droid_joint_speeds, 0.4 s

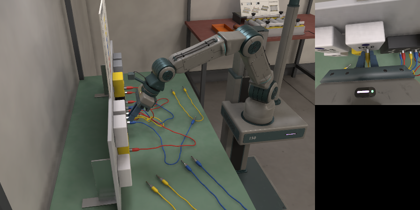R joints 48 32 -29 77 6 40 17, 291 -650 229, 2 -58 -82, -100 -2 -1, 14. Torso joints 415. Base. Camera 1191 -649 821, -85 10 -52, 13 99 -2

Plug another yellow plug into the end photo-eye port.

[0.00, 0.00, 0.00, 0.00, 0.00, 0.00, 0.00, 1.00, 0.000, 0.000, 0.000, 0.002]
